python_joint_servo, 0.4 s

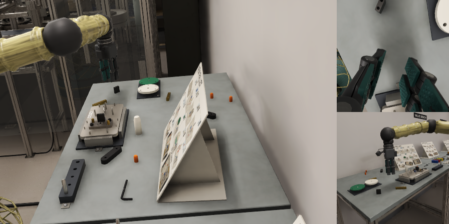R joints 107 35 73 98 -77 -82 31, 767 -96 123, 0 -1 -100, 49 -87 0, 35. Torso joints 614. Base. Camera 227 -1653 672, 42 80 -42, 86 -50 -8
arm.servo_j([1.862, 0.608, 1.277, 1.714, -1.352, -1.423, 0.546])
arm.gripper.move(0.035)
torso.move(0.614)
base.move(0.000, 0.000, 0.000)

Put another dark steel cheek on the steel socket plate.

arm.servo_j([1.795, 0.439, 1.264, 1.545, -1.363, -1.368, 0.728])
arm.gripper.move(0.034)
